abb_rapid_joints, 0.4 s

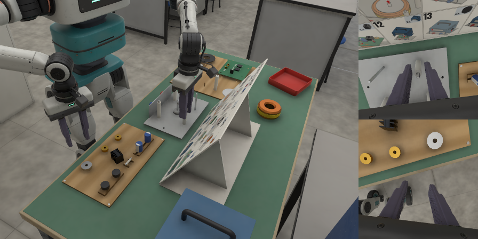R joints 101 75 -115 121 -95 76 -120, 365 -341 35, 0 0 -100, -25 -97 0, 45. L joints 91 -7 -103 44 100 -82 60, 560 -32 58, 0 1 -100, 17 -99 -1, 28. Torso joints 387. Base. Camera 988 -679 686, -43 62 -65, 79 61 5
T_ROB_R: MoveAbsJ [101.2,74.8,-115.0,120.7,-94.8,76.4,-119.6], vmax, fine, tool0;
T_ROB_R: g_MoveTo 45.2;
T_ROB_L: MoveAbsJ [91.1,-7.2,-103.1,44.1,100.0,-81.8,60.1], vmax, fine, tool0;
T_ROB_L: g_MoveTo 27.6;
Set_torso [387.1];
Set_base [0.0,0.0,0.0];

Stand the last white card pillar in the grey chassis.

T_ROB_L: MoveAbsJ [95.0,-4.6,-100.5,47.5,100.8,-85.6,60.9], vmax, fine, tool0;
Set_base [0.1,0.0,0.0];
